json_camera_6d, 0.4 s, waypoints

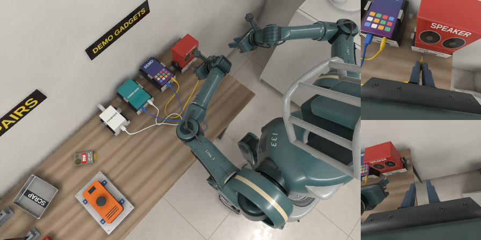R 237 -341 1073, -46 -14 88, 67 -70 24, 27. L 73 -236 1138, -42 -10 90, 68 -69 24, 8. Base. Camera 1053, -3 -34 -94
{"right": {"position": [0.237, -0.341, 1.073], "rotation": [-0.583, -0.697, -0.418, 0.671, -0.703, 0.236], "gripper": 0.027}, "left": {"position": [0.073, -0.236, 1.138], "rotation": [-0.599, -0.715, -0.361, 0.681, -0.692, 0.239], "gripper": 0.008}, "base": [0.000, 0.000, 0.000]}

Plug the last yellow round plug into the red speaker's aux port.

{"right": {"position": [0.237, -0.342, 1.073], "rotation": [-0.585, -0.694, -0.420, 0.668, -0.706, 0.235], "gripper": 0.027}, "left": {"position": [0.063, -0.246, 1.140], "rotation": [-0.600, -0.714, -0.362, 0.681, -0.693, 0.237], "gripper": 0.000}, "base": [0.000, 0.000, 0.000]}
